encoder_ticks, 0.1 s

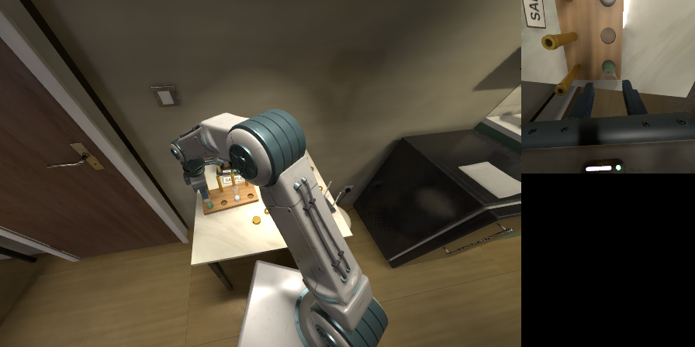R joints -53 36 7 89 -5 56 118, 354 477 130, 0 0 -100, -83 -56 0, 40. Torso joints 503. Base. Head 13 48. Camera 0 167 693, 65 15 -74, 22 -98 0
1442,2454,2133,3062,1986,2682,3392,40,503,0,0,2048,2191,2593

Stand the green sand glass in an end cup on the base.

1442,2457,2132,3067,1986,2675,3392,40,503,0,0,2048,2191,2593
